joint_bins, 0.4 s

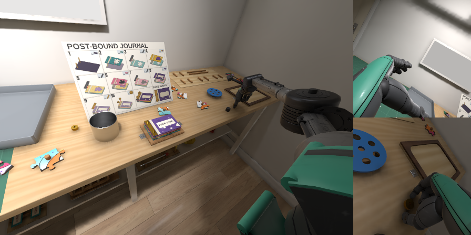R joints 99 72 -106 36 84 -45 37, 489 -796 15, -1 0 -100, 44 -90 0, 20, tips 15 22 124, 15 71 125, 7 43 75, -10 40 66, -22 39 60. L joints -10 12 70 140 104 -57 26, 363 393 286, 69 -71 -14, -69 -60 -41, 96, tips 15 12 123, 21 -106 124, 4 -106 125, -13 -107 122, -28 -104 102. Torso joints 152. Base. Head -37 29. Camera 181 -54 439, 56 -52 -64, -58 -80 15

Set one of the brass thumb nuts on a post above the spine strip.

128 127 129 126 129 128 126 22 128 133 128 128 123 128 128 128 127 128 128 127 128 128 128 128 128 128 128 128 128 128 255 128 128 128 128 128 128 128 128 128 128 128 128 128 128 128 128 128 128 128 128 128
